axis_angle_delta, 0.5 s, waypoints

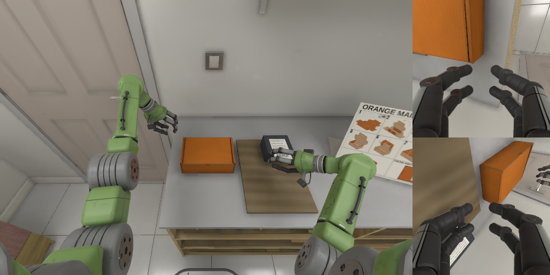R 517 -276 980, 50 65 -58, 7 64 77, 23, tips 18 -20 146, 18 19 146, -18 20 146, -18 -20 147. L 675 163 1002, 13 -38 -92, 3 93 -38, 27, tips 19 21 147, 18 -21 147, -18 -21 147, -18 21 146. Base. Head 0 48. Camera 113 0 1569, 67 0 -75, 0 -100 0

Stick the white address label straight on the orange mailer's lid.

right position: -0.8 -8.5 -2.3; rotation: 0.58 0.19 -0.79 30.1; gripper: 2.3; thumb: 0.0 0.0 0.0; index: 0.0 0.0 0.0; middle: 0.0 0.0 0.0; ring: 0.0 0.0 0.0
left position: 0.0 0.0 0.0; gripper: 2.7; index: 0.0 0.0 0.0; middle: 0.0 0.0 0.0; ring: 0.0 0.1 0.0
base: 0.0 0.0 0.0
